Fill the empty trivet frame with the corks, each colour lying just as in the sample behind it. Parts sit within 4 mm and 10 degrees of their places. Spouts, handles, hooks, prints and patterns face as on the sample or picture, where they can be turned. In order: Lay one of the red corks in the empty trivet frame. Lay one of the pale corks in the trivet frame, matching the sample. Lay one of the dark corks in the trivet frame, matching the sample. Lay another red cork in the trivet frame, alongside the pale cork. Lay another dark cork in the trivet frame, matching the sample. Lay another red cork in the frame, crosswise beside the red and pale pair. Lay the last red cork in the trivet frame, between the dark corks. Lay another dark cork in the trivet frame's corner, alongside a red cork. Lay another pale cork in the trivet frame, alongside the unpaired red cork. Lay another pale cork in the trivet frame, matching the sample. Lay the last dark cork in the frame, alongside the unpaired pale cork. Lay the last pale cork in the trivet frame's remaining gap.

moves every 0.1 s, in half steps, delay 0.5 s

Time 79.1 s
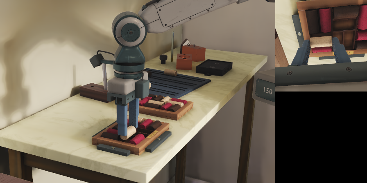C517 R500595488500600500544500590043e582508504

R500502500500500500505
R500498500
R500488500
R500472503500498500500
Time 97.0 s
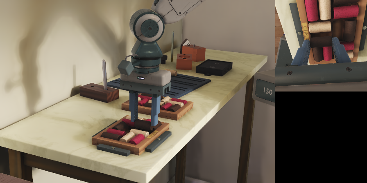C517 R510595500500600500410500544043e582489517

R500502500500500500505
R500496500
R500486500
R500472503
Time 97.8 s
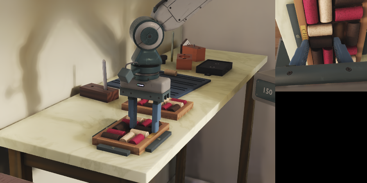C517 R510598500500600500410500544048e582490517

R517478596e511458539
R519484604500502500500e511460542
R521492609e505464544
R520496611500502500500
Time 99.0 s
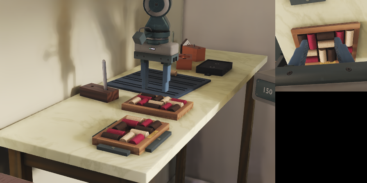C517 R518586547500600500411500546051e585470541

R519500610
R520500611500502500500
R520500611500502500500
R519500610
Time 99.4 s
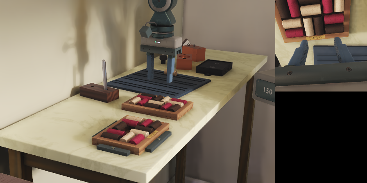C517 R523586570500600499412500547051e584467551

R519500610501502501500
R520502611501504501500
R520504611
R519510607e476518551
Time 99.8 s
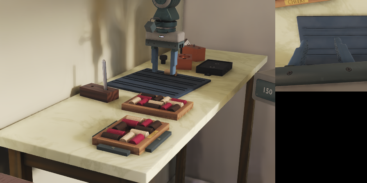C517 R527586592500600499413500548051e582466562

R517514596501502499500
R515518581
R510524559500502500500
R508528539
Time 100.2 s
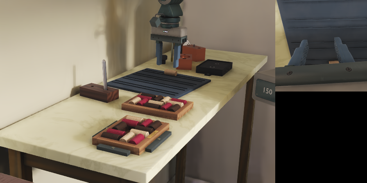C517 R531586615499600500413500550051e579467574

R503518519
hold
R500500500
hold
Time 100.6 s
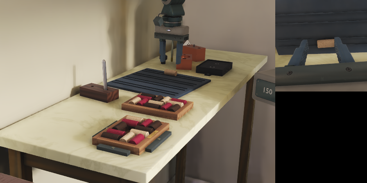C517 R535590635500600500414500551051e574471584

hold
hold
R499500499
R499500499
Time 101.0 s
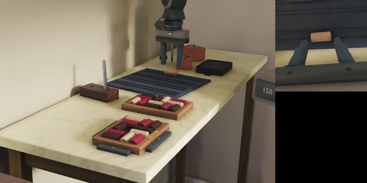C517 R535592637500600500414500551051e573473586

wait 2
R501510499
R500520497
R499524499
R500520500
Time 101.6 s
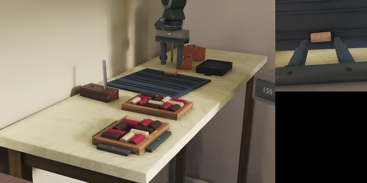C517 R535592637500600500414500551051e573473586

R501512501
hold
hold
R499500499500500500487
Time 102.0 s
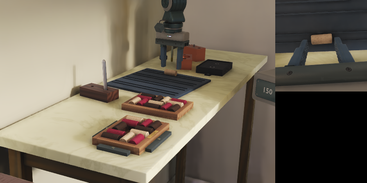C517 R535596637500600500414500551051e571474587

hold
R500500500
hold
R500498500
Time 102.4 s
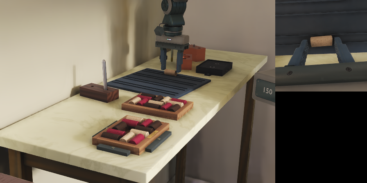C517 R535597637500600500414500551051e571475587

R500488500500500500494
R500474497500502500500
R496464487500510500500
R494462470500516500500
R485466446500524500500
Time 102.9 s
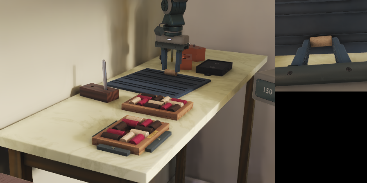C517 R535597637500600500414500551043e571475587

R481472426500528500500
R477480407500530500500e512490427
R475486396500530500500
R472492390500532500500
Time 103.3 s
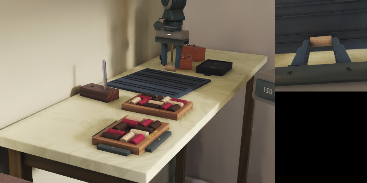C517 R534591634500600500418500557043e574472583

R472496390499532499500
R474500391499530499500
R472500393500530500500
R471500391500532500500
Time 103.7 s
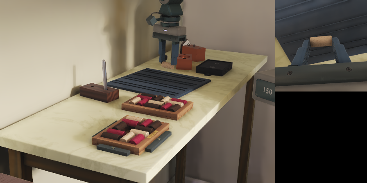C517 R530586616500600500431499572043e577469569

R472500390500532500500e509514430
R472500390500532500500e510518428
R472500390499530501500e512520433
R472500393499530501500
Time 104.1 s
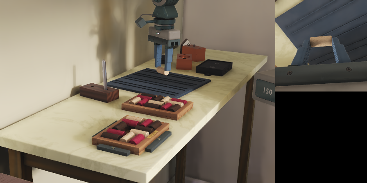C517 R524586594500600500449500586043e579469556

R472500393500530500500
R472500390500532500500
R472500390500532500500
R474500391499532501500
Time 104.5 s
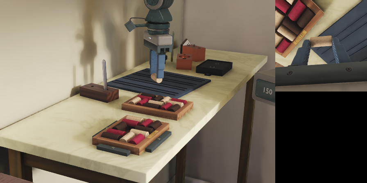C517 R518586571500600500469500595043e581473541

R472502393499530501500
R472502390497530500500e505542444
R472502390499532499500
R472506390500532500500
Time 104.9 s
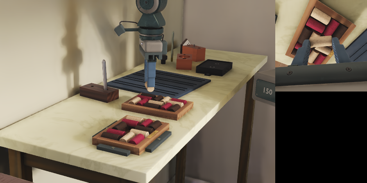C517 R512586549500600501491499600043e583478528

R474512394500530500500
R476516405499530501500
R478522420499530501500
R484528441499526501500
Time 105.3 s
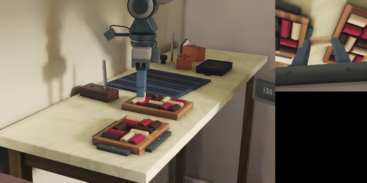C517 R507586526500600500513500599043e584487517

R490530463500520500500
R495520483500512500500
hold
R500500500
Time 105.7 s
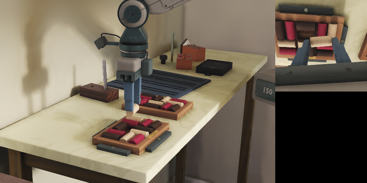C517 R502589506500600500534500594043e583497509

hold
hold
R499502501
R498506504
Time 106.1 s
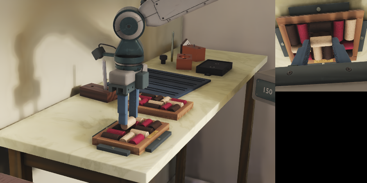C517 R500593501500600501543500590043e582502507

R500510503
R500512500
R500514500
R499514501
R499510501
R500504500500502500510
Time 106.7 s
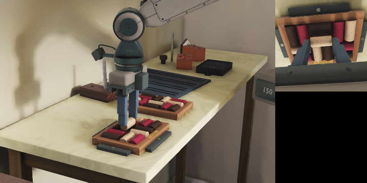C517 R500594502500600500543500590043e582502507

R500502500500502500505
hold
R500502500
R501500501
